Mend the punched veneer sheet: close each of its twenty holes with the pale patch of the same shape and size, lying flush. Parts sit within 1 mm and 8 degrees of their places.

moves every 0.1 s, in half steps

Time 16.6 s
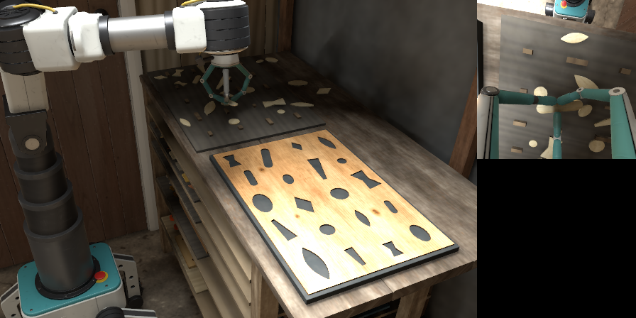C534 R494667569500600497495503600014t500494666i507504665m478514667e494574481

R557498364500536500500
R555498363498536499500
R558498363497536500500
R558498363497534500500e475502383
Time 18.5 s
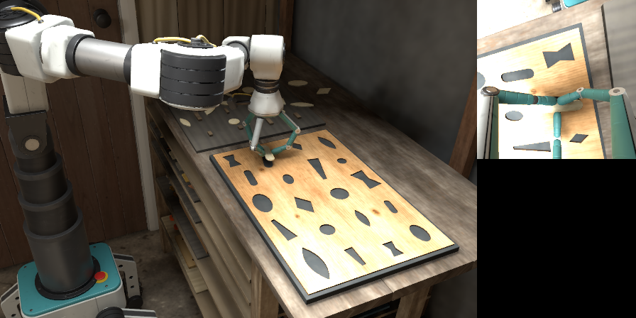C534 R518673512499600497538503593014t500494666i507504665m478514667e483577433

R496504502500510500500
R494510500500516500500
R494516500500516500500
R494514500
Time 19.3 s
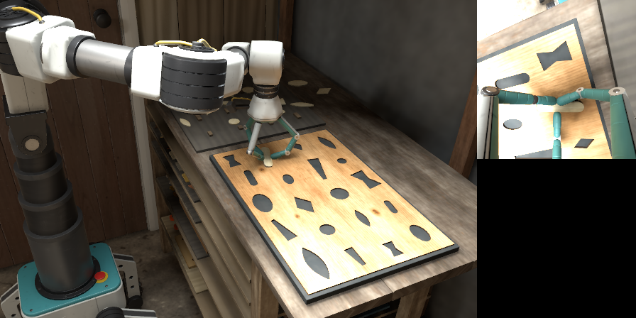C534 R518676512499600497545503589014t500494667i507504664m478514667e483578433

hold
Ri501501502m505496498
Rt500497499i505503502m503497498
Rt500486501i513507503m499499500
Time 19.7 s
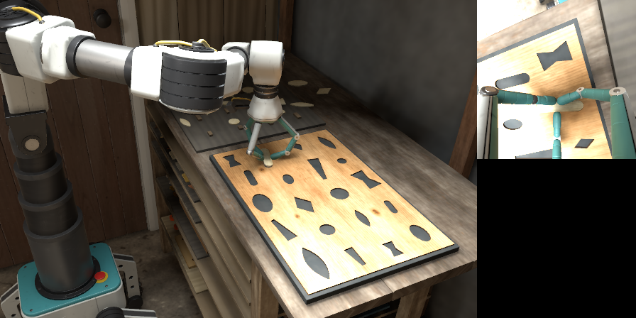C534 R518676512499600497545503589017t500491666i509505665m478513667e483578433

Rt500481501i517510503m497501500
Rt500483501i513508502m496502501
Rt500489501
Rt500495500
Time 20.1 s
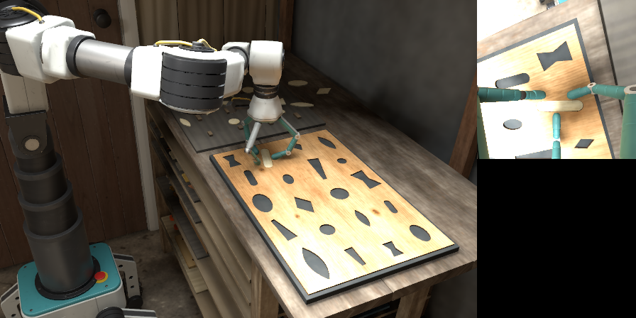C534 R518676512499600497545503589045t500470668i524514667m475514667e483578433

Rt500499500
hold
R499496502
hold
Ri501500501
R496496502i501500500
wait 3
R499486502t500499500m499501500
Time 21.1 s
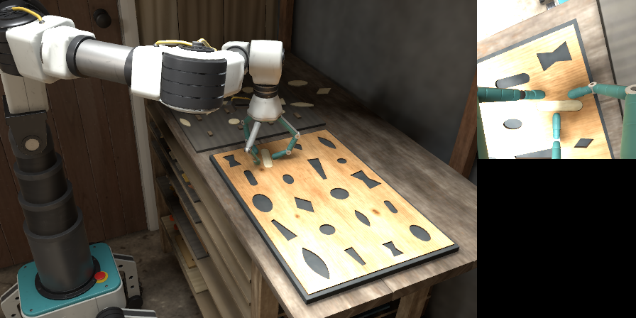C534 R518676512499600497545503589046t500471668i526515668m475514668e483578433

R496476505
R489464519e503482508
R476460540500502500500
R457462577
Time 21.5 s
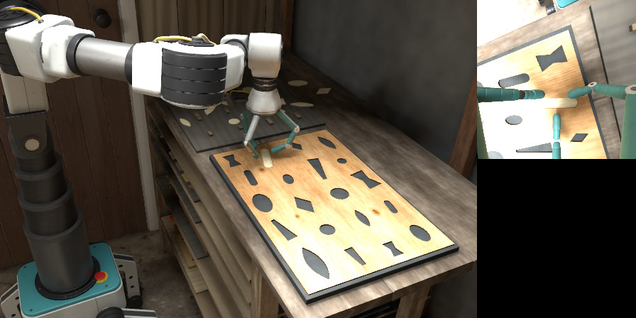C534 R516671515499600497545503589047t500470668i526515668m474515668e484576434

R441470608500504500500
R427480630500504500500e537490595
R422490636499506502500e536492608
R423494637500506500500e531492614
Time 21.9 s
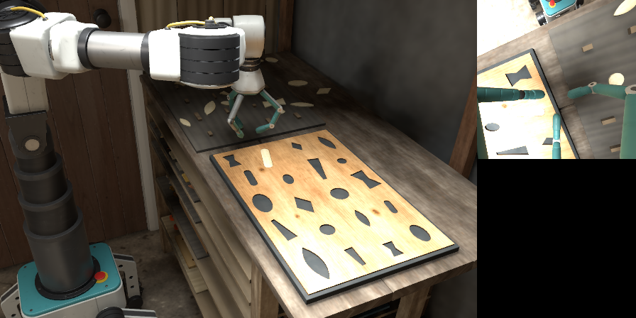C534 R506667534499600497547504588047t500470668i526515668m474515668e490574449

R425496636500506500500e525500617
R423496637e519502625
R422500636502504501500e513506622
R425502636502506501500e505508629
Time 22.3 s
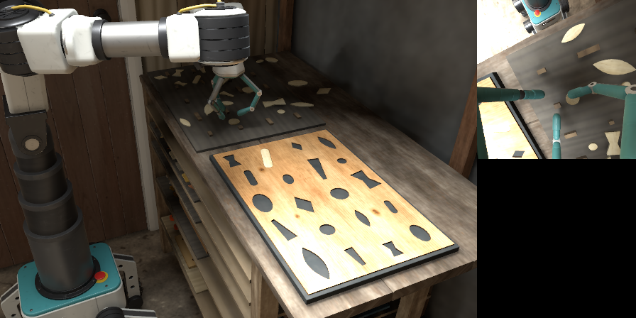C534 R493667558498600496550504587047t500470668i526515668m474515668e494573472

R425504633e498512625
R432508618501504498500e491514617
R442512601e489516596
R458520570e489516567
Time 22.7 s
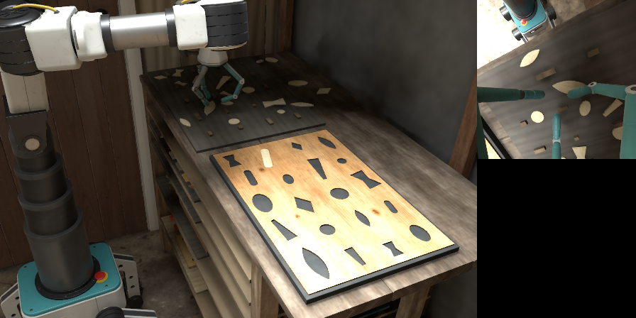C534 R482669579498600496552504585047t500470668i526515668m474515668e493575493

R475522544
R487522521
R493516508
R496510502
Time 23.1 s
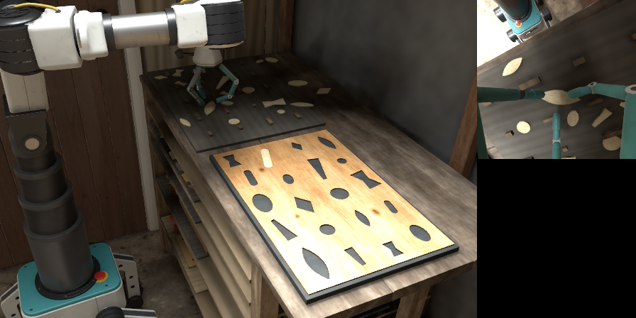C534 R479673585499600497552504585047t500470668i526515668m474515668e492577499

hold
hold
hold
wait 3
R497508497499502502500
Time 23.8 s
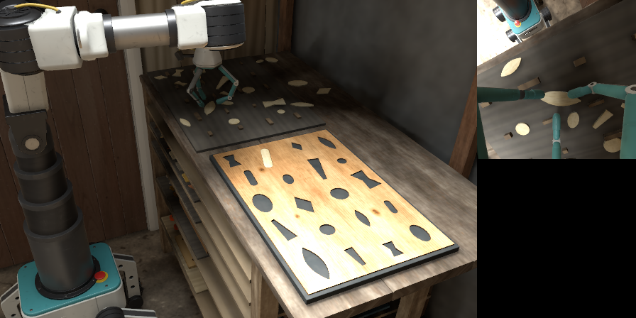C534 R479673585499600497552503585047t500470668i526515668m474515668e492578499

R498516496
R497524495
R498522499
R497516500
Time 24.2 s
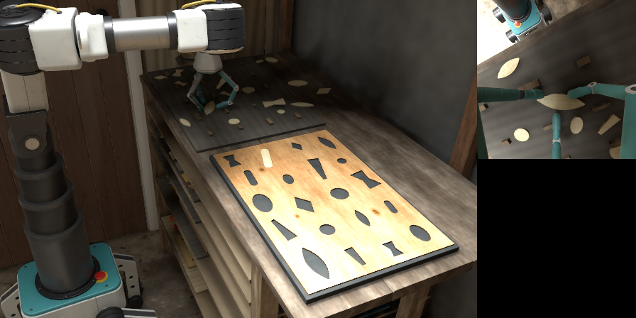C534 R478677584498600496553504585047t500470668i526515668m474515668e492580499

R497510500
R497506500
R497502500
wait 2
Rt500505500i496498500m504497500
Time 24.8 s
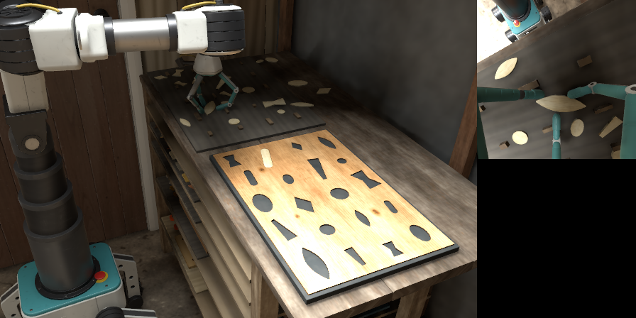C534 R478679584498600496553504585047t500470668i526514667m474515667e492581499

hold
Rt500505500i496498500m504497500
Rt500505500i496498500m504498500
Rt500505500i500501500m500501500
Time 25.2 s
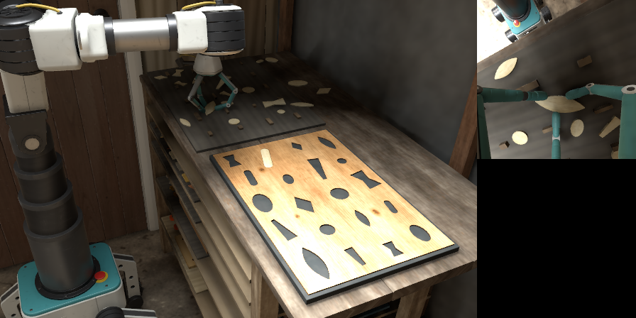C534 R478679584498600497553504585037t500476668i522512668m478512668e492581499

Rt500501500i499500500m501500500
Rt500502498i496498498m504498498
Rt500504497i493496497m507496497
Rt500506497i491495496m509495496
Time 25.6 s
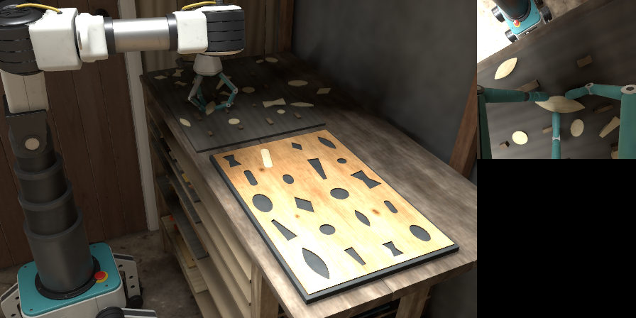C534 R478679584498600496553504585035t500479666i522511667m478513667e492581499

Ri491497496
Rt500504498m510495496
Ri492500497m509495496
hold
hold
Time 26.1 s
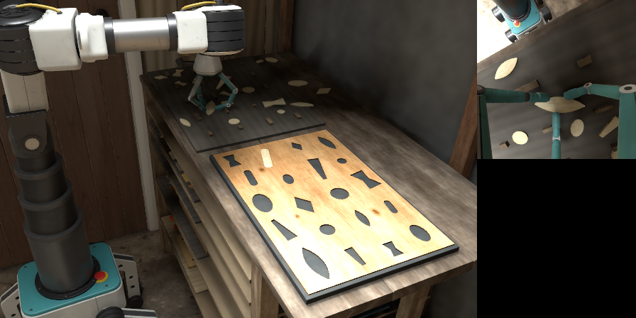C534 R478679584498600496553504585033t500480666i521510667m477513667e492581499

R499490502t500502499i493501497m508495496
R500480500t500501500i493501498m508495497
R504460493i494502499
R511446478500498500500i495502499m508496497
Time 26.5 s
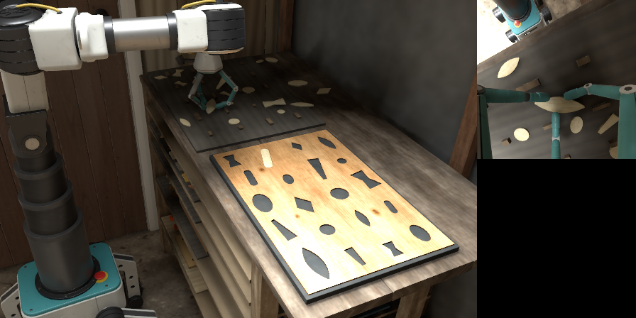C534 R479676584498600496553504585033t500480666i520510666m477512668e492580498

R530446441500494500500t500501500
R550456403500490500500e514470393
R563472372500486500500e511478364
R568480360500486500500t500500499i496502499e504484358
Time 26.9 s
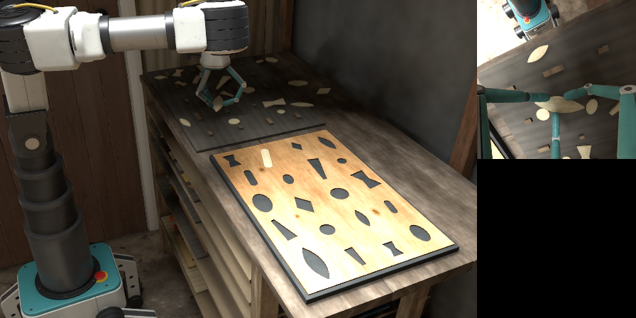C534 R486668570498600497549503587033t500480666i520511667m476512668e494574483

R563490356500484500500m508497496e494490357
R562494358500486500500
R559496358498486499500t500500501
R558498357497486500500
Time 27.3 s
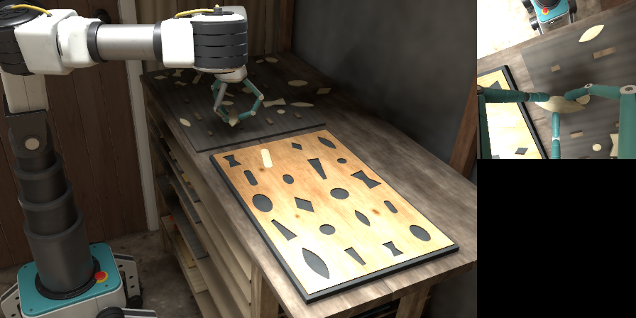C534 R498667545498600498541503591034t500479666i520511667m477512668e492573458

R558498357497484500500e462502372
R556498356497484500500t500501499e456500377
R553498356498486499500e449500382
R552498354498486499500
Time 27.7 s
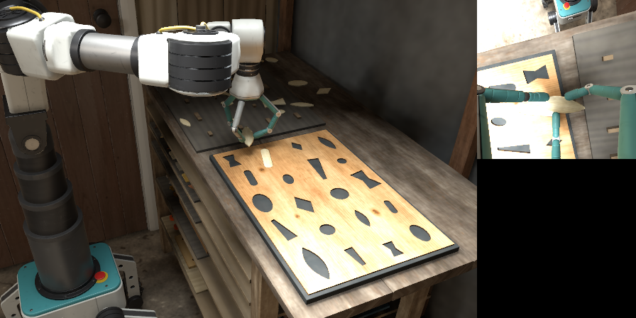C534 R508667520499600497532503595034t500479667i520512667m477512667e485574436

R550498353498486499500t500501500i496500499
R550498353498486499500
R549498352498486499500
R549496352498486499500
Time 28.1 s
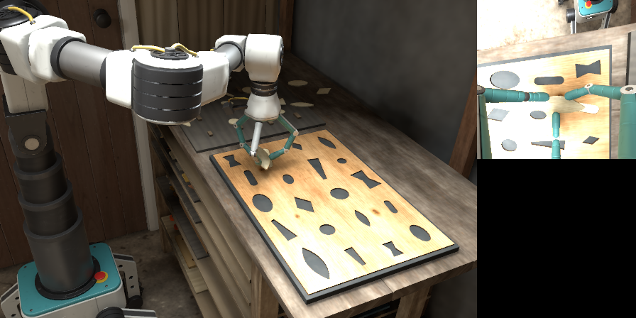C534 R517667495499600497524503597034t500479667i521512667m477512667e474576418

R546496352497486500500
R544496351497486500500
R544498351498484499500
R544498351498484499500
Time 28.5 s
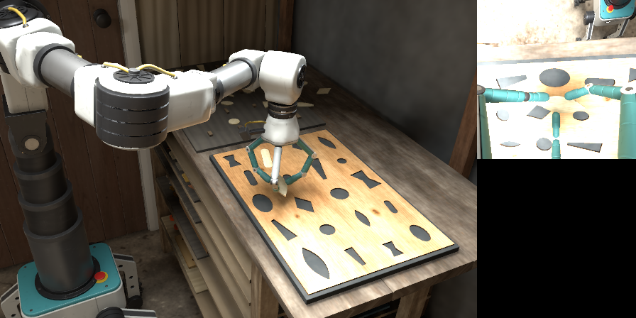C534 R525667469499600497516503599034t500479667i521512667m477512667e462578406

R543498349498486499500
R542498351498486499500
R540500350498488499500m508497496
R539498354498490499500
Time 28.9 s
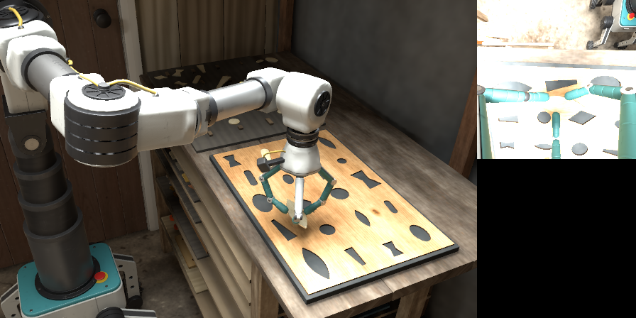C534 R533668443500600497507503600034t500479667i521511667m477512667e454580399

R536502367498492499500
R530506389
R520512422
R511518454
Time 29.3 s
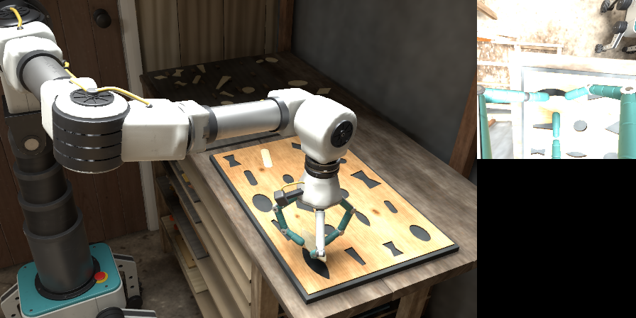C534 R539669422500600497504503600034t500479667i521511667m477512667e451580397

R503518481
R500516494
hold
hold
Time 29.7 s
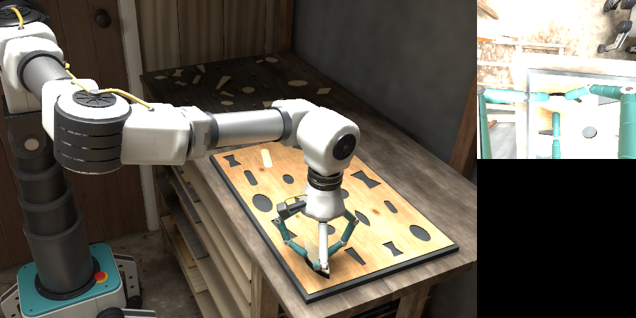C534 R540672419500600497504503600034t500479667i521511667m477512667e452581397

hold
hold
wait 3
R496506502500492500500
R496512502500488500500
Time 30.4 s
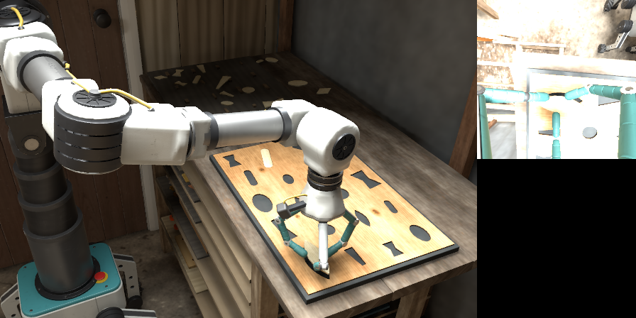C534 R540673419500600497503503600034t500479667i521511667m477512667e452581397

R497516500500488500500
R497514500
R497510500
R497506500
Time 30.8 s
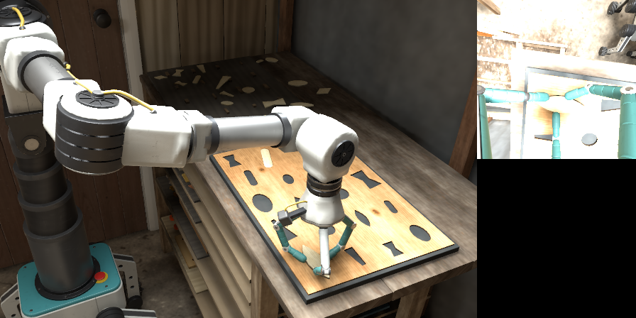C534 R540676419500600497497503600034t500479667i521511667m477512667e452581398

hold
hold
hold
Ri498500500m504499499
Rt500499500i500500501m501500500
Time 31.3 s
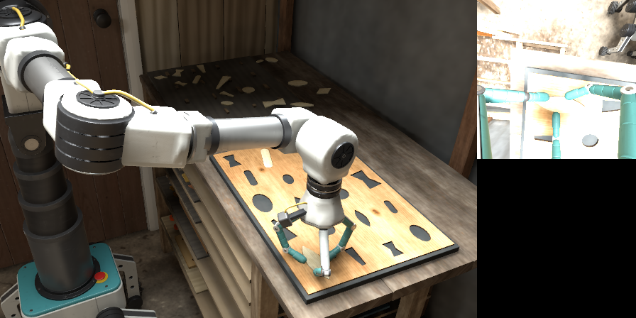C534 R540676419500600497498503600035t500479667i521511667m477512667e452581398

Ri501500500m499500500
Rt500498500i502501500m498501500
Rt500497500i503502500m497502500
Rt500497500i503502500m497502500
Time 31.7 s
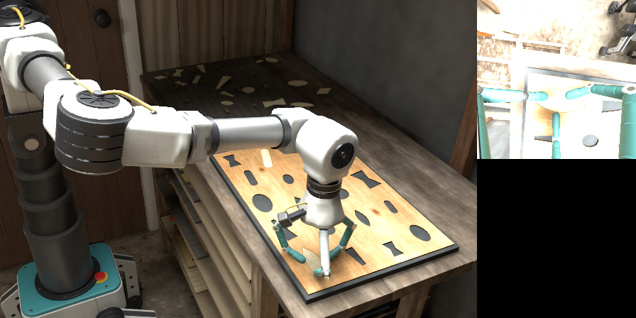C534 R540676419500600497498503600039t500476667i523512667m476513667e452581398

Rt500497500i503502500m497502502
Ri503502500m497502502
hold
R497496503i500500501m497502503
hold
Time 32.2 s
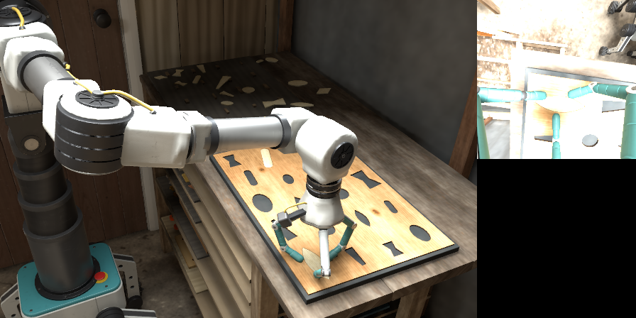C534 R540676419500600497498503600044t500473667i526514667m474514667e452581398

R499496502i499499500
hold
hold
Rm497501502
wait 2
R496486502i499500500m500500501
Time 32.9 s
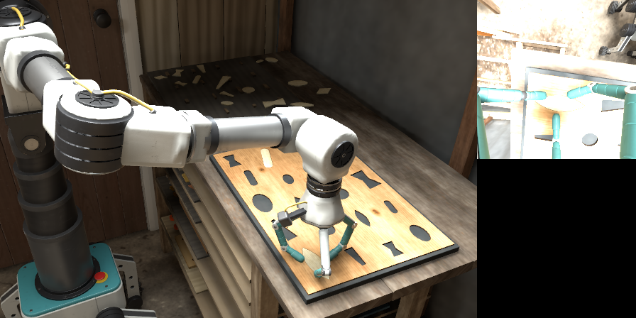C534 R540676419500600497497503600044t500473667i525513667m473515669e452581398

R495474506t500499500m503499499
R492462525
R485458551
R474464591
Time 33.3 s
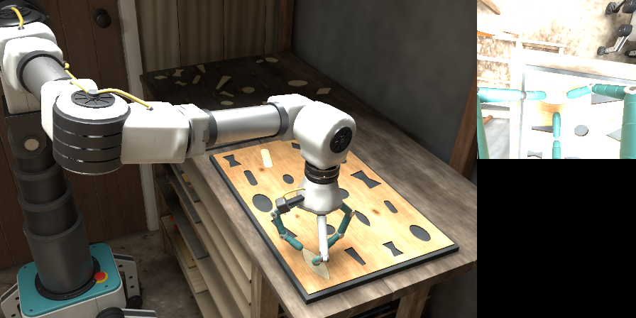C534 R539670424501600497498503600043t500473667i524513667m476514668e451581397

R467472627501500498500
R460480650
R458488659501500498500
R456492661501500498500
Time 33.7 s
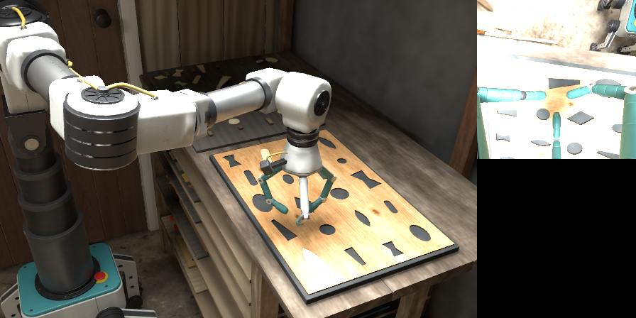C534 R533667449502600497498503600043t500473667i524513667m476514668e455581399

R456496661501498498500e550492538
R456498661503498497500e553494546
R458496659e559494554
R456498661e563500562
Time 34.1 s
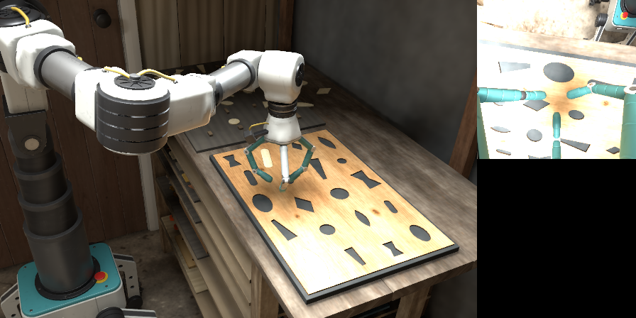C534 R526667476503600497497503600043t500473667i524513667m476514668e464580407

R455498659501500498500e566498570
R456498661503500497500
R458496659
R456496661
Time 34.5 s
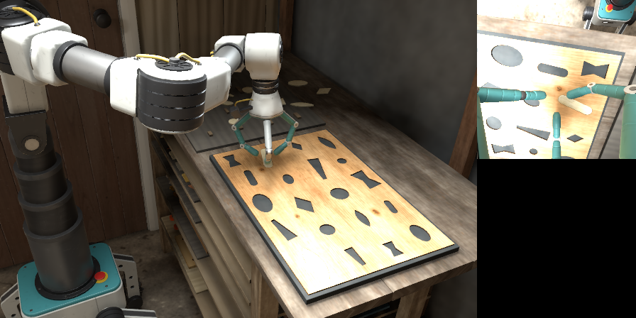C534 R519667504505600498497502600043t500473667i524513667m476514668e476580421

R458498659503500497500e563502605
R456498661e559500615
R456498658503498497500e553500620
R458496659e546504624
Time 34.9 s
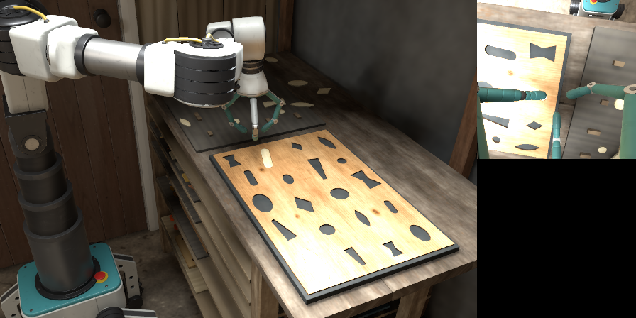C534 R512667531506600498497502600043t500473667i524513667m476514668e487580441

R458498659e539506632
R458498659503500497500e531508638
R456498661e521508640
R456496661503500497500e512508642
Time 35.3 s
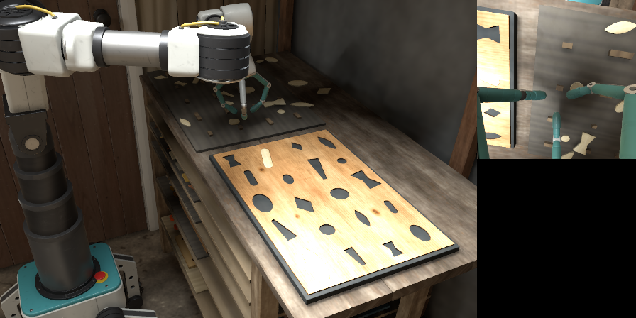C534 R505667559507600499497501600043t500473667i524513667m476514668e493580466

R456496661503500497500e502508647
R458498659e492508647
R456498658503498497500e482510649
R456498658504498495500e472510645
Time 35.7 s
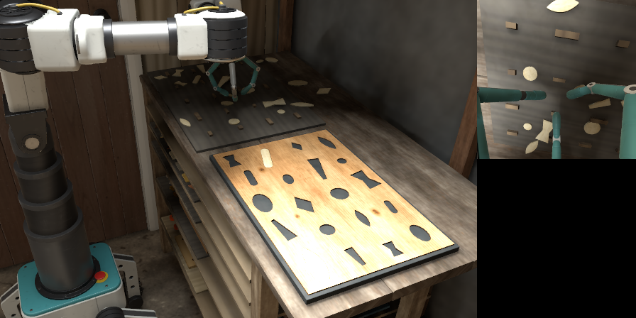C534 R499667586508600499496501600043t500473667i524513667m476514668e493581493

R455498659e461512646
R458500659e448512648
R457502656503500497500e437514646
R461506640e432516634
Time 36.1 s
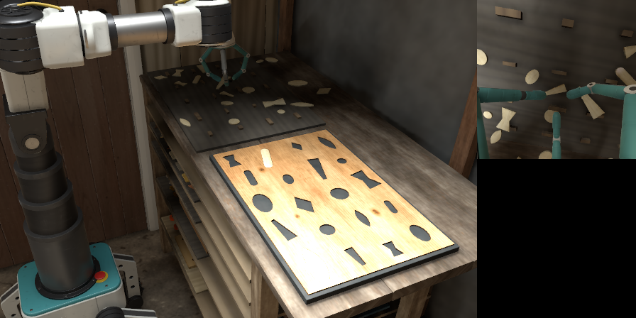C534 R492668614509600500496500600043t500473667i524513667m476514668e484583519

R466508619e432516613
R478514584
R485520554
R493520526
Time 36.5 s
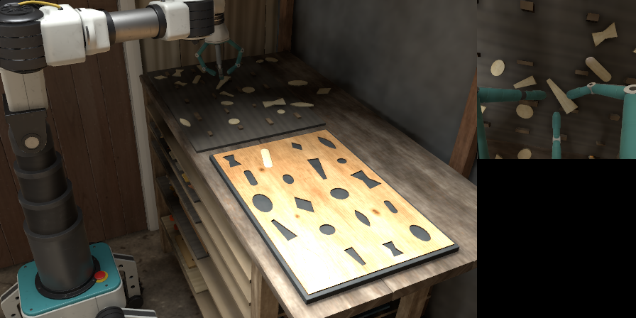C534 R488671628510600500496500600043t500473667i524513667m476514668e474586536

R498516511
hold
R498504499
hold
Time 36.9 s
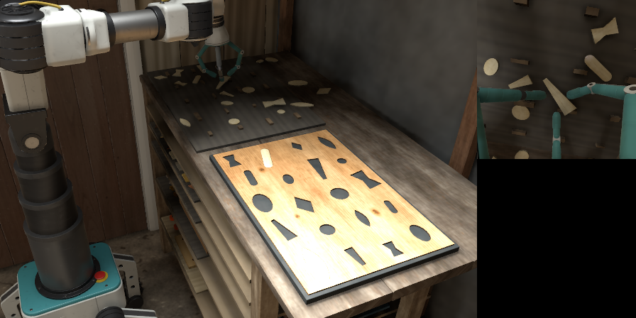C534 R488673629510599501496499600043t500473667i524513667m476514668e473587537

hold
hold
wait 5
R500506500
R503514500503498500500
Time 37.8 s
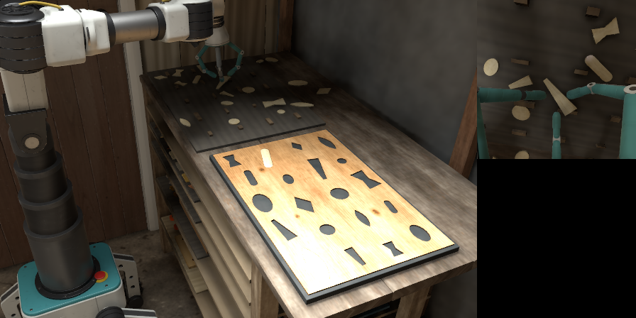C534 R488673629510599501496499600043t500473667i524513667m476514668e473588537

R503520500
R503520500
R502516501
R500512500
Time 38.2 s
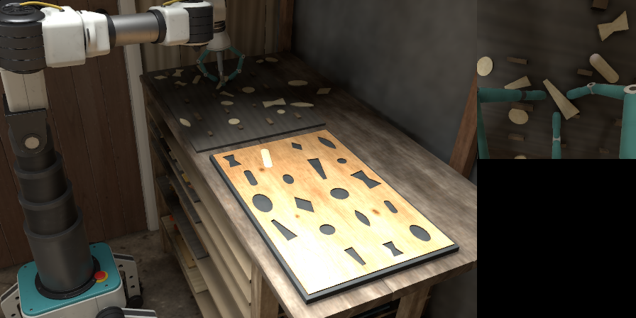C534 R489676629510599502495498600043t500473667i524513667m476514668e473590536

hold
hold
R497498500
hold
hold
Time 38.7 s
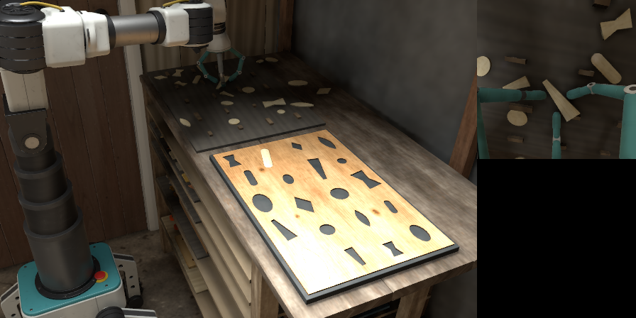C534 R489677629510599502495498600043t500473667i524513667m476514668e473590536

Rt500504501i496498501m504497500
hold
Rt500505500i496498500m504497500
Rt500505500i495498500m505498500
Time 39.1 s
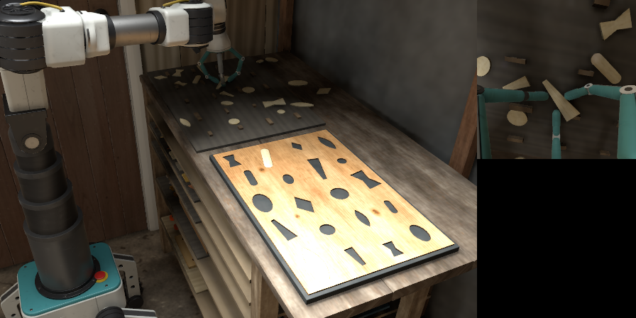C534 R489677629510599502495498600032t500478668i520511668m481511668e473590536

Rt500505500i495498500m505498500
Rt500505500i495497500m505498500
Rt500505500i500500499m500499500
Rt500505500i500500499
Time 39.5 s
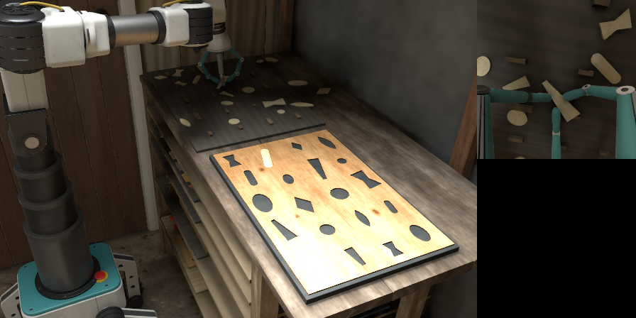C534 R489677629510599502495498600023t500484668i517510668m484509668e473590536

Rt500505500
Rt500505500
Rt500505500
Rt500505500
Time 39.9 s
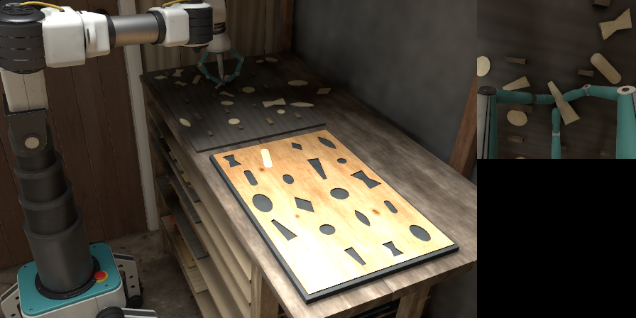C534 R489677629510599502495498600019t500491668i517510668m483509668e473590536

Rt500505500
Rt500506500
Rt500501499i498498499m502499499
Rt500502497i494496497m505498497
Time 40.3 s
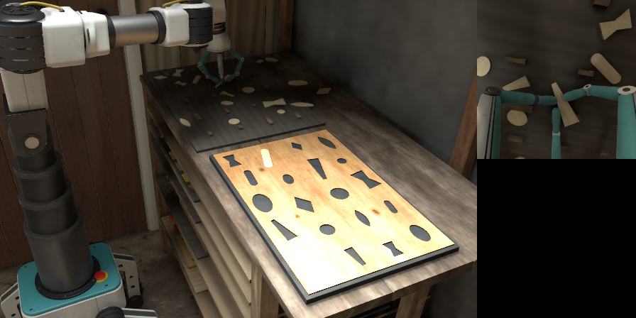C534 R489677629510599502495498600017t500494668i518511668m485508667e473590536

Rt500504496i491494496m508496496
Ri491495496
Ri491494495m504499499
Rm502499499
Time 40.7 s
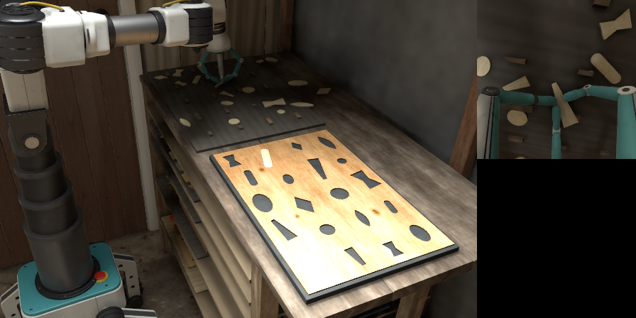C534 R489677629510599502495498600011t500495667i517511667m491505664e473590536

Ri492494496
hold
hold
R497490500t500503498i492495496m499501501
R497480497i493495496
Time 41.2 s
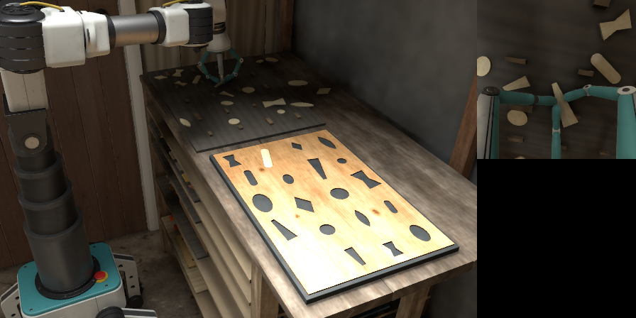C534 R489677629510599502495498600011t500494667i517511667m491505664e473590536

R500460487500498500500m498501501
R511448469499494502500t500502499i494495497
R532448430499486502500e550466433
R555462391496478502500i494496497e566468393
